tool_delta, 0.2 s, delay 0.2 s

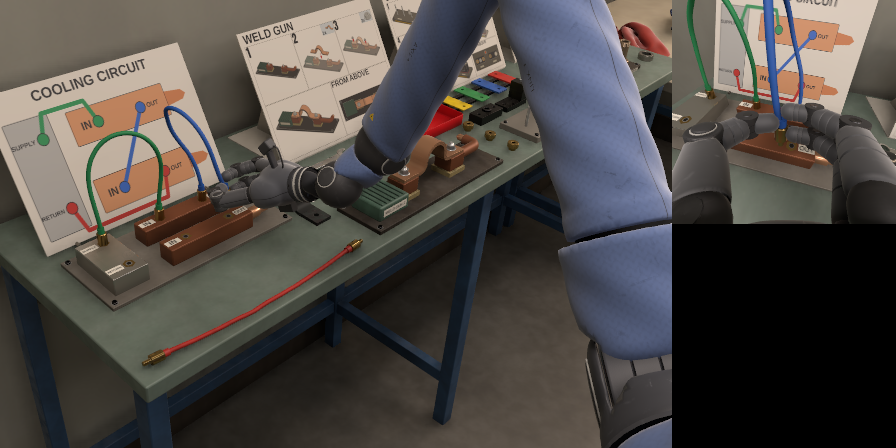R -170 730 1187, -78 36 52, 54 -4 84, 4, tips 0 -17 159, 15 6 160, -15 13 160. Base. Camera 856, 3 56 83, 100 -5 0

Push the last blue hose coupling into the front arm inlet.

R503424520483527520496t500517489i500485491m500487493 B500500501
